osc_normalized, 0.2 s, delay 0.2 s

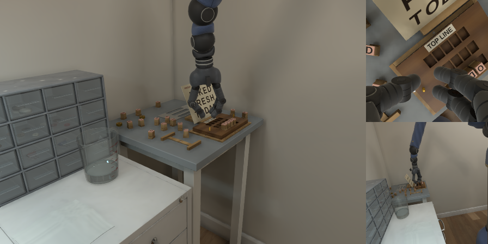R 17 -933 84, -14 -10 -98, -97 22 12, 17, tips 0 -21 177, 15 19 178, -15 19 178. Base. Camera 445 -89 409, -34 -87 -36, -93 37 -1

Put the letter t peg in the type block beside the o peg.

[0.180, 0.006, -0.054, -0.017, -0.001, 0.090, 0.78, 0.000, 0.000, 0.000, 0.000, 0.000, 0.000, 0.000, 0.000, 0.000, 0.000, 0.000, 0.000]
